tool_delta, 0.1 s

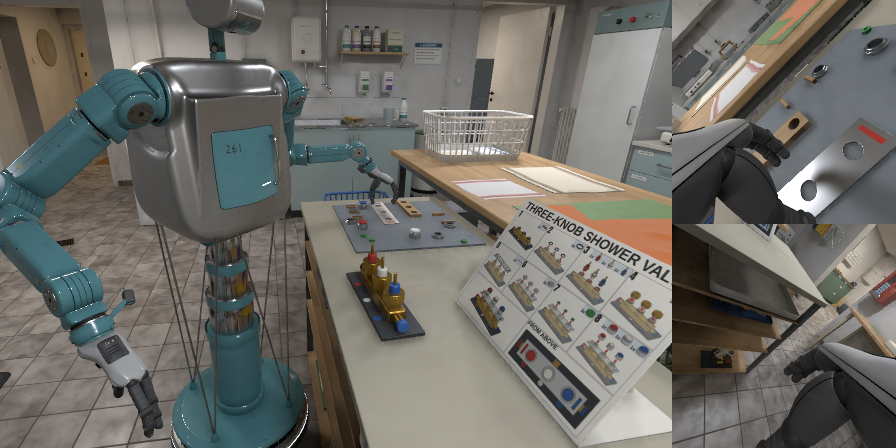R -337 539 526, 0 100 0, 80 0 -60, 96, tips 15 -12 123, 21 106 124, 4 106 125. L 189 478 1504, 0 100 -1, -99 0 -14, 68, tips 15 -6 124, 24 -88 125, 6 -89 125. Base. Camera 1337, 0 36 93, 100 -1 0

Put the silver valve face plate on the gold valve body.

R500500500 L500499504500500500501t500500500i500500500m500500500 B500500500
